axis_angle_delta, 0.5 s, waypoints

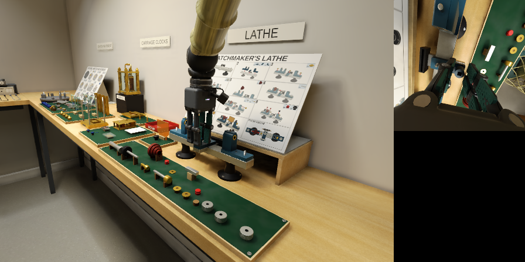R 797 -104 94, 0 0 -100, -99 10 0, 28. Base. Camera 312 -523 305, 72 63 -29, 67 -74 3

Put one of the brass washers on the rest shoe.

position: -0.3 -0.2 1.4; rotation: 0.44 -0.15 -0.89 1.1
base: 0.0 0.0 0.0
